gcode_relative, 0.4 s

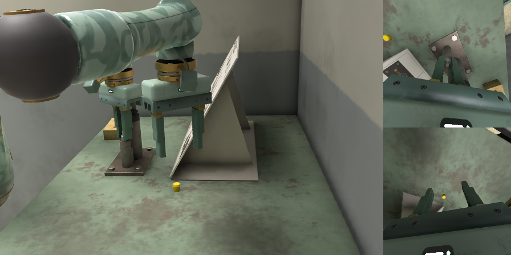R 362 -425 146, -1 0 -100, -99 13 1, 62. L 384 -157 95, 0 0 -100, -14 99 0, 14. Base. Camera -6 -985 400, 55 78 -31, 81 -59 -5

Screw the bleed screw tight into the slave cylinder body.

T2 G91 G1 X-0.1 Y0.0 Z0.0 A-0.1 B0.0 C-0.4 S10.5
